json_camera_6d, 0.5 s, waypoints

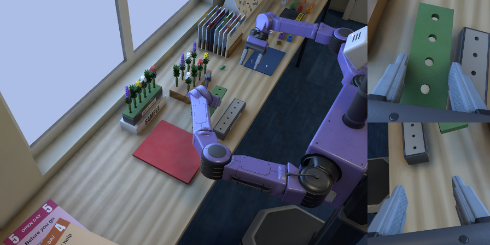R 301 -267 1652, -36 92 13, -86 -39 33, 61. L 125 -96 1563, 31 0 95, 89 34 -29, 55. Base. Camera 1225, 1 -65 -76
{"right": {"position": [0.301, -0.267, 1.652], "rotation": [-0.355, -0.008, -0.935, -0.861, -0.387, 0.330], "gripper": 0.061}, "left": {"position": [0.125, -0.096, 1.563], "rotation": [0.326, -0.939, -0.107, 0.894, 0.343, -0.288], "gripper": 0.055}, "base": [0.000, 0.000, 0.000]}

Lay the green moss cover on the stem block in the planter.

{"right": {"position": [0.301, -0.267, 1.651], "rotation": [-0.353, -0.008, -0.935, -0.861, -0.388, 0.329], "gripper": 0.061}, "left": {"position": [0.135, -0.107, 1.574], "rotation": [0.368, -0.922, -0.123, 0.863, 0.388, -0.325], "gripper": 0.050}, "base": [0.000, 0.000, 0.000]}
